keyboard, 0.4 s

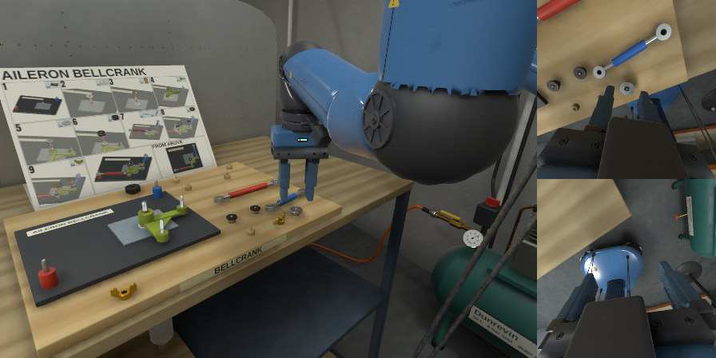R 386 177 706, 0 100 0, 94 0 35, 94. L 56 245 548, 0 100 0, 99 0 11, 37. Camera 308, 1 37 93, 100 -2 0

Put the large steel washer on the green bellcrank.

L> f23 s1
